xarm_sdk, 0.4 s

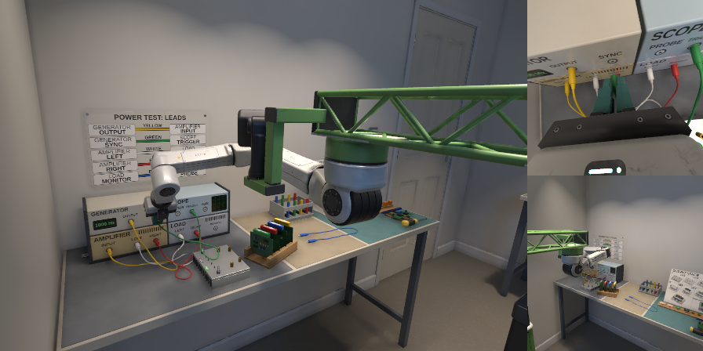R 880 332 143, 64 0 -77, 0 -100 0, 11. Base. Camera -114 539 548, 82 -53 -24, -54 -84 4
arm.set_servo_cartesian([879.7, 332.3, 143.4, 179.7, -40.1, 0.1])
arm.set_gripper_position(100)
base.move(0.0, 0.0, 0.0)

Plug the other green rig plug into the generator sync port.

arm.set_servo_cartesian([884.4, 331.4, 144.2, 179.7, -40.1, 0.1])
arm.set_gripper_position(0)
base.move(0.2, 0.0, 0.0)
